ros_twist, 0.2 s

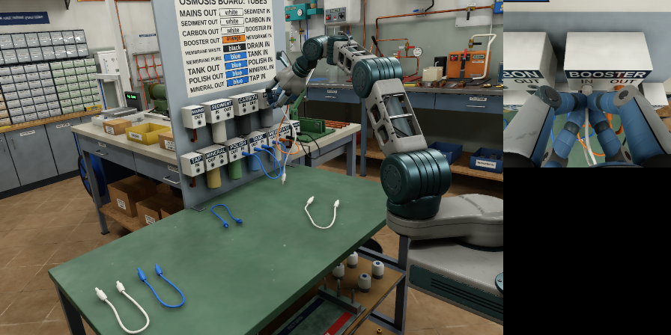R 755 -69 304, 73 0 -69, -48 -71 -51, 3, tips 0 -11 156, 11 0 156, 0 11 158, -12 0 158. Base. Camera -133 903 538, 69 -64 -34, -70 -71 -8

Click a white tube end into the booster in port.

twist: {linear: {x: 0.000, y: 0.000, z: 0.000}, angular: {x: 0.00, y: 0.00, z: 0.00}}
gripper: {position: 0.000}
thumb: {thumb_x: 0.000, thumb_y: 0.000, thumb_z: 0.000}
index: {index_x: 0.000, index_y: 0.000, index_z: 0.000}
middle: {middle_x: 0.000, middle_y: 0.000, middle_z: 0.000}
ring: {ring_x: 0.000, ring_y: 0.000, ring_z: 0.000}
cmd_vel: {linear: {x: 0.000, y: 0.000}, angular: {z: 0.00}}
